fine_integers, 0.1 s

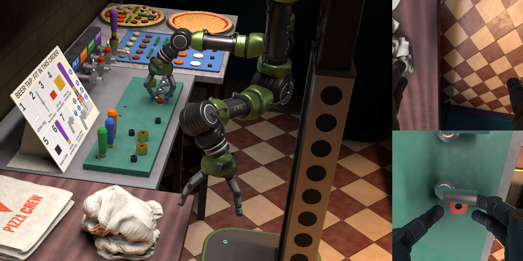R 455 -208 32, 0 0 -100, -98 -17 0, 35, tips 0 -27 146, 12 25 146, -12 26 147. L 183 516 102, 10 17 -98, -100 -1 -10, 126, tips 0 75 145, 12 -74 147, -12 -74 147. Base. Camera 107 1697 994, 9 -86 -50, -99 -14 6
45490,-20781,3204,24049,-20153,9,3495,0,-2660,14556,1152,2538,14625,-1151,2552,14652,18276,51606,10236,-21041,20700,738,12610,0,7517,14543,1151,-7409,14653,-1151,-7409,14653,0,0,0

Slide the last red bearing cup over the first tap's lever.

45528,-20743,2040,24060,-20151,15,3431,0,-2667,14552,1151,2325,14583,-1152,2545,14645,18321,51597,10238,-21042,20705,763,12610,0,7519,14542,1151,-7410,14652,-1152,-7410,14652,1,-1,-1
